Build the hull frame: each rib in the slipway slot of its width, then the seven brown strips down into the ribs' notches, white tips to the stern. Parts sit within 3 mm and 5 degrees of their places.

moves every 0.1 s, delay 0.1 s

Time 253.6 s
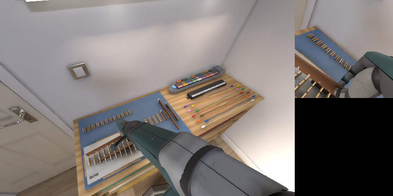C549 R467645311484599493455499589000t516538623i516554624m507544565e533537239 E552549

R493514493498504505500
R497511497
hold
hold
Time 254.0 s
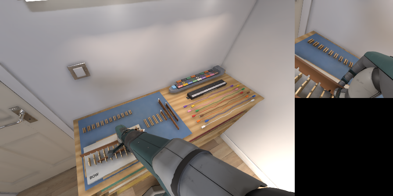C549 R464650308478597492459498591000t516538623i516554624m507544565e531538241 E552549

hold
R500501500500499500500
R499503500500499499500
R499504500500498499500
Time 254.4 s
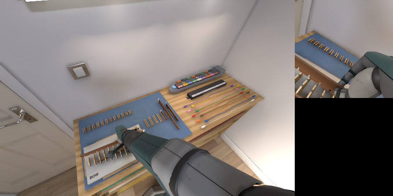C549 R464651308478597492459498591000t516538623i516554624m507544565e531538242 E552549

R499505501500498498500
R500505501500498498500
R500505500
R500503500500499499500
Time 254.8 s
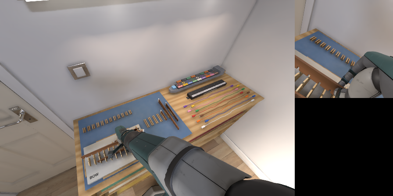C549 R464653309481598492457499590000t516538623i516554624m507544565e530539243 E552549

R500502500
R500501500
hold
hold
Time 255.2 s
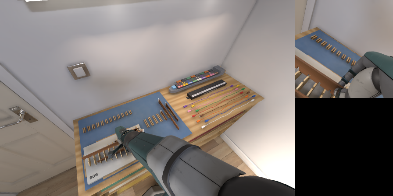C549 R464654309481598492456499590000t516538623i516554624m507544565e529539243 E552549

R500500500
R500500500499500500500
R500500500499501500500
R501501500499501500500
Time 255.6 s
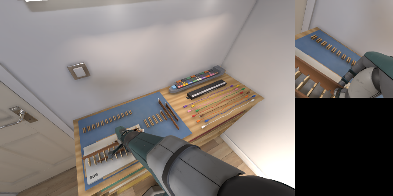C549 R464654309482598491456500590000t516538623i516554624m507544565e529539243 E552549

hold
R500502500
R500504499
R500506499t500503499
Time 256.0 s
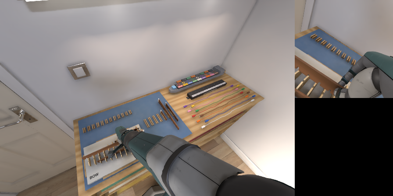C549 R464655309482598491457500590000t516538623i516554624m507544565e529539244 E552549

R500507500
R500506500
R500503500
hold
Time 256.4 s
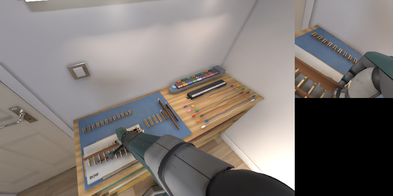C549 R464657309482598491457500590000t515539623i516554625m507544565e528540245 E552549

hold
R499503499
R498506499
R498508499
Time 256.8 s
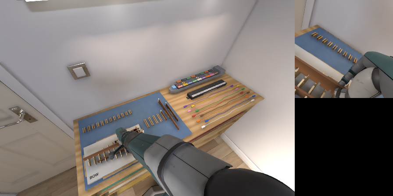C549 R464658309481598491457500590000t515539623i516554625m507544565e527540245 E552549

R498507499500501501500
R498507499
R499507499500500500500
R499508499
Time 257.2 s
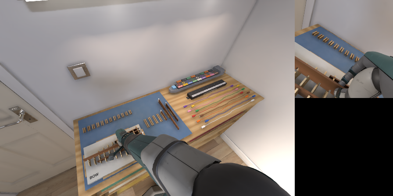C549 R463661308480598491457500590000t515539623i516554625m507544565e525542247 E552549

R498508499500500500500
R499507499
R499507499
R500508499
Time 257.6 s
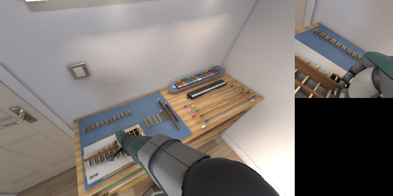C549 R462664308481598490457500590000t515539623i516554625m507544565e523543249 E552549

R499508500
R500506500
R500505500
R501505500
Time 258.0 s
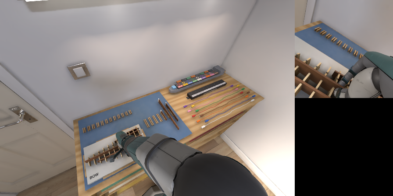C549 R462667308480598490457500590000t515539623i516554625m507544565e522545251 E552549

R500505500
R500503500
hold
hold
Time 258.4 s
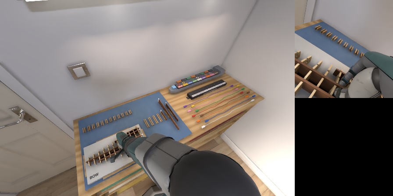C549 R462669308480598490457500590000t515539623i516554624m507544565e521545252 E552549

Rt500501500i500498500
R500499500t500499500i500499500
Rt500498500i500502500
R500498500t500498500
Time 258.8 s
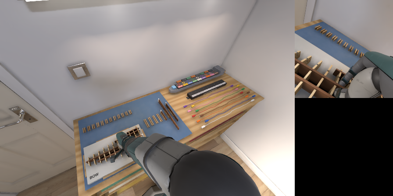C549 R462669308480598490457500590000t515538623i516554625m507544565e521545252 E552549

R500495499
R500490499i499502500m500500501
R500481500t500499500i499503500m500500502
R502474502500499499500t500498501i499504501m500498504
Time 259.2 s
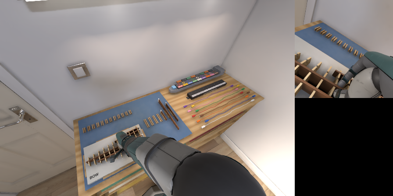C549 R462666308480598490457500590000t515536623i516557625m507544565e523543249 E552549

R510473510501495494500t500497501m500497505
R519479520502490487500m500498504
R526489528502485482500i500501500m499500502
R530496533501482480500m499500502
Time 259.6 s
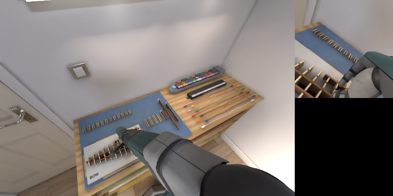C549 R467657313493599491449504586002t515533624i516560626m507541571e528541248 E552549

R531500534499480479500m500501502
R532501534497479479500
R533501534495477480500
R534501534494476481500m500501501
